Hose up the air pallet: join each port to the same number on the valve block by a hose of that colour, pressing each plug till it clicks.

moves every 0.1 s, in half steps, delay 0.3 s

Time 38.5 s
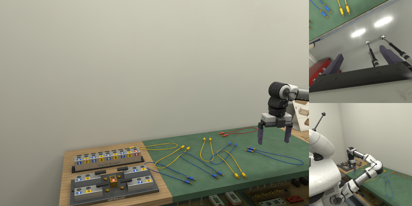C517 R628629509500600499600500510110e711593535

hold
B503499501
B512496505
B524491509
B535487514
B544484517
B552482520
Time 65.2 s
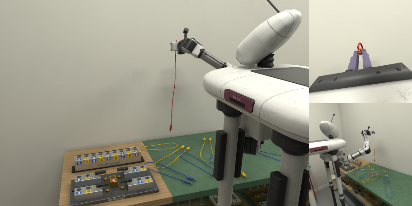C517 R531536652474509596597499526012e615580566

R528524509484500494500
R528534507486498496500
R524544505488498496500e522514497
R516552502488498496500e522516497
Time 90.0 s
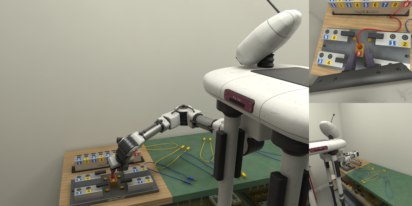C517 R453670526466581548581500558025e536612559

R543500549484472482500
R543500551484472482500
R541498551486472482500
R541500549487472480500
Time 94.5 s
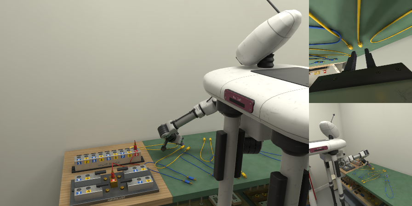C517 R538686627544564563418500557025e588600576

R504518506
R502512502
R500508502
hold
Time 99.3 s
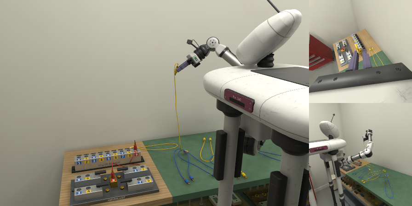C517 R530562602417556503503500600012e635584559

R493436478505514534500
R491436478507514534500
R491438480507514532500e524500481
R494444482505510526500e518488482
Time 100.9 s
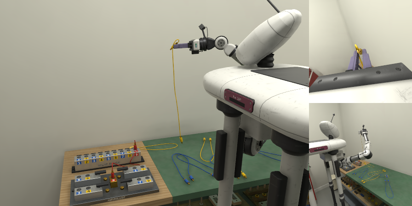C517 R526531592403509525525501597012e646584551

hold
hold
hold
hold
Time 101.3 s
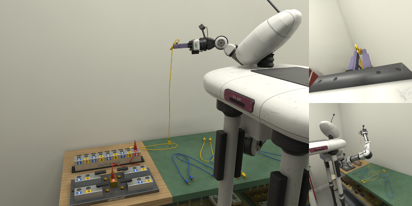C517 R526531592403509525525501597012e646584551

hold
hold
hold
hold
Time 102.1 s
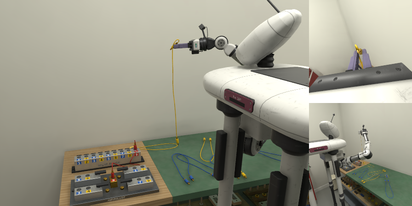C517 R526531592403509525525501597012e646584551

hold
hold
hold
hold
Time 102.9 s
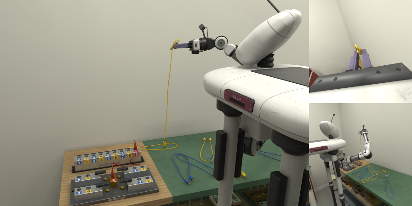C517 R526531592403509525525501597012e646584551

hold
hold
hold
hold
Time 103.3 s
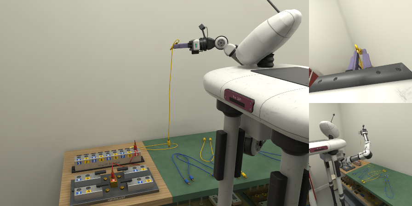C517 R526531592403509525525501597012e646584551

hold
hold
hold
hold
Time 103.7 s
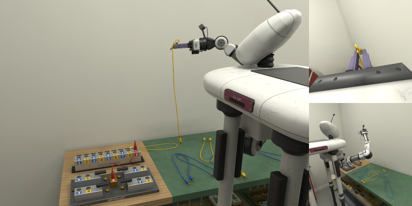C517 R526531592403509525525501597012e646584551

hold
hold
hold
hold
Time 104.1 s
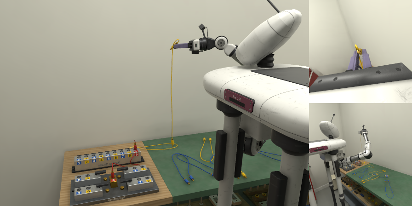C517 R526531592403509525525501597012e646584551

hold
hold
hold
hold
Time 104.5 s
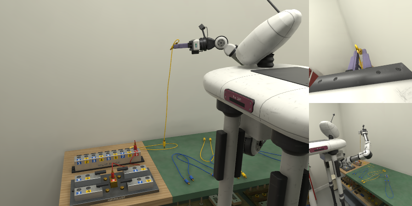C517 R526531592403509525525501597012e646584551

hold
hold
hold
hold
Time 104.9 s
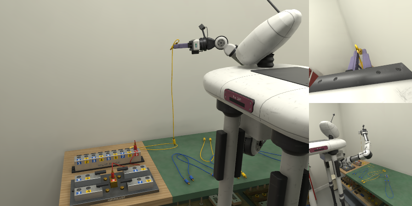C517 R526531592403509525525501597012e646584551

hold
hold
hold
hold
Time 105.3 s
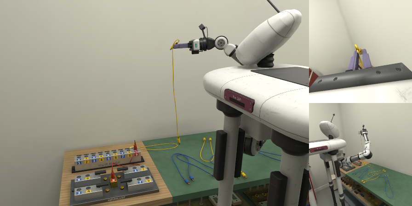C517 R526531592403509525525501597012e646584551

hold
hold
hold
hold
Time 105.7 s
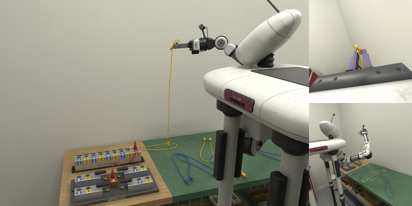C517 R526531592403509525525501597012e646584551

hold
hold
hold
hold
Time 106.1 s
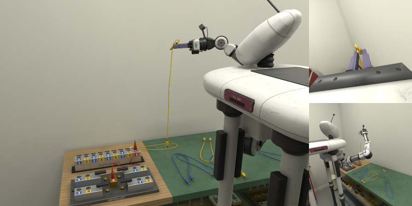C517 R526531592403509525525501597012e646584551

hold
hold
hold
hold
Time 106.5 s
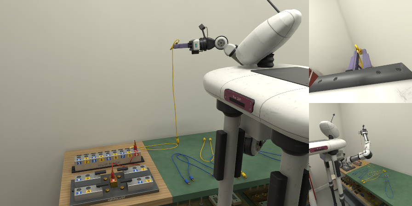C517 R526531592403509525525501597012e646584551

hold
hold
hold
hold
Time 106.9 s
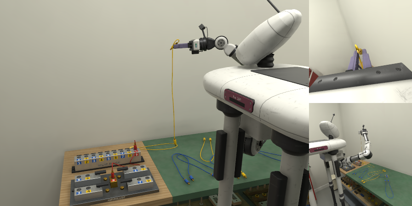C517 R526531592403509525525501597012e646584551

hold
hold
hold
hold
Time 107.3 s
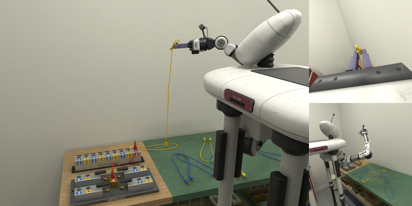C517 R526531592403509525525501597012e646584551

hold
hold
hold
hold
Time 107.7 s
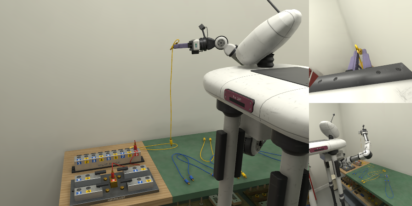C517 R526531592403509525525501597012e646584551

hold
hold
hold
hold
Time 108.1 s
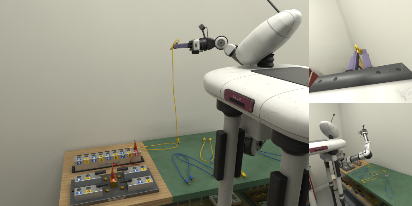C517 R526531592403509525525501597012e646584551

hold
hold
hold
hold
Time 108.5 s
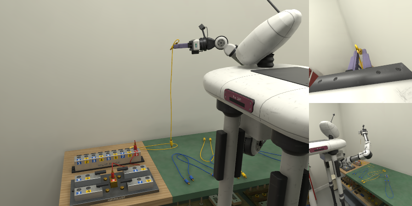C517 R526531592403509525525501597012e646584551

hold
hold
hold
hold
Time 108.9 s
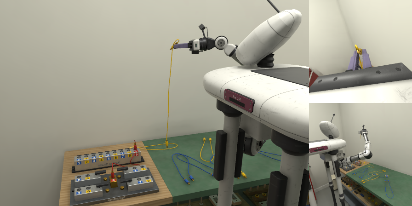C517 R526531592403509525525501597012e646584551

hold
hold
hold
hold
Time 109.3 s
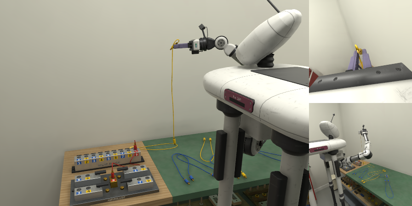C517 R526531592403509525525501597012e646584551

hold
hold
hold
hold
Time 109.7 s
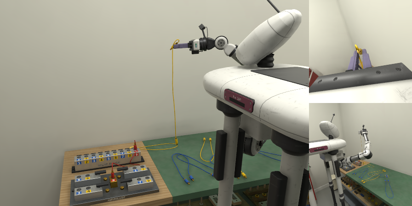C517 R526531592403509525525501597012e646584551

hold
hold
hold
hold
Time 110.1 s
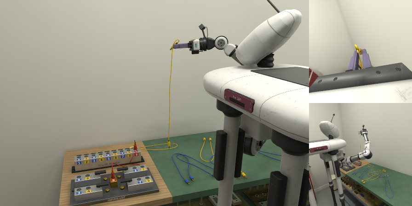C517 R526531592403509525525501597012e646584551

hold
hold
hold
hold
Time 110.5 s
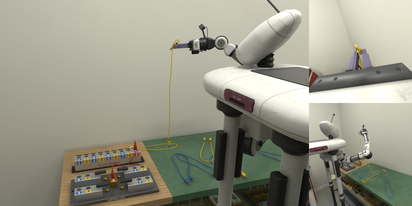C517 R526531592403509525525501597012e646584551

hold
hold
hold
hold
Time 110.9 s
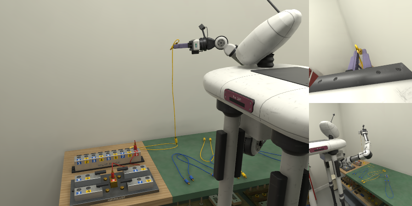C517 R526531592403509525525501597012e646584551

hold
hold
hold
hold
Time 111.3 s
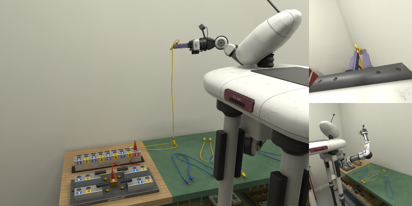C517 R526531592403509525525501597012e646584551

hold
hold
hold
hold
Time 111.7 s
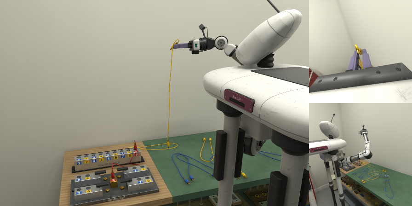C517 R526531592403509525525501597012e646584551

hold
hold
hold
hold
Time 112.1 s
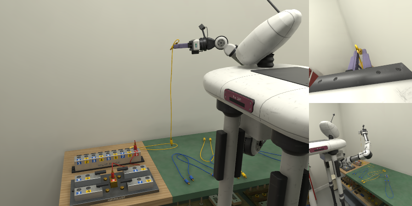C517 R526531592403509525525501597012e646584551

hold
hold
hold
hold
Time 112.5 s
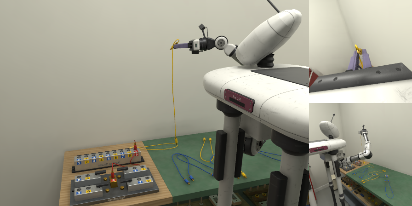C517 R526531592403509525525501597012e646584551

hold
hold
hold
hold
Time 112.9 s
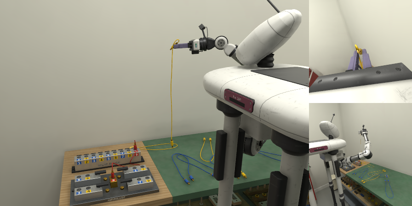C517 R526531592403509525525501597012e646584551

hold
hold
hold
hold
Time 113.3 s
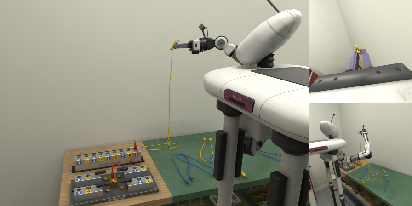C517 R526531592403509525525501597012e646584551

hold
hold
hold
hold
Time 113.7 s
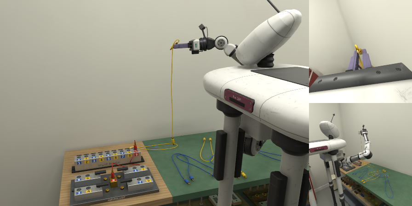C517 R526531592403509525525501597012e646584551

hold
hold
hold
hold
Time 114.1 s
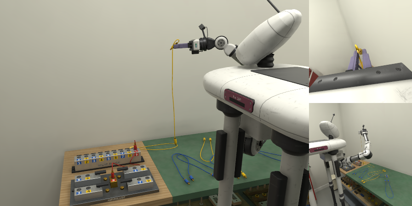C517 R526531592403509525525501597012e646584551

hold
hold
hold
hold
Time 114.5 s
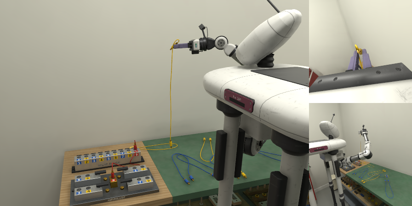C517 R526531592403509525525501597012e646584551

hold
hold
hold
hold
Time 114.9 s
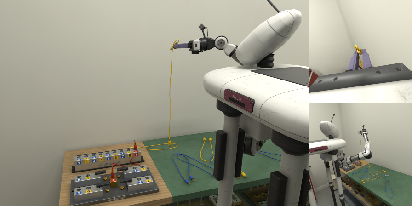C517 R526531592403509525525501597012e646584551

hold
hold
hold
hold
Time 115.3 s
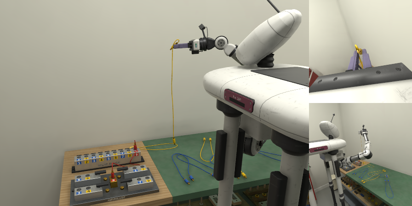C517 R526531592403509525525501597012e646584551

hold
hold
hold
hold
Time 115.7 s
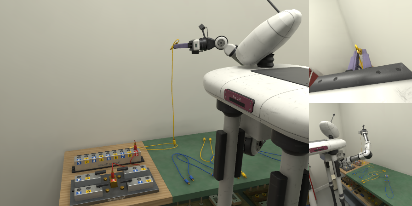C517 R526531592403509525525501597012e646584551

hold
hold
hold
hold
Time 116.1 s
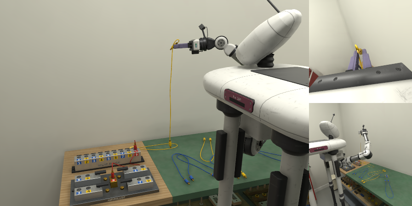C517 R526531592403509525525501597012e646584551

hold
hold
hold
R500500502
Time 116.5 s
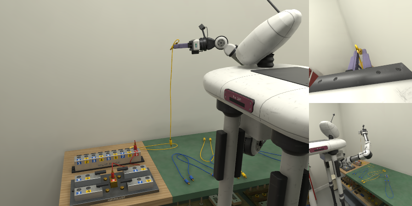C517 R526531592403509525525501597012e646584551

R504502506
R510506512500502498500
R515508520500506496500
R519510528498508492500
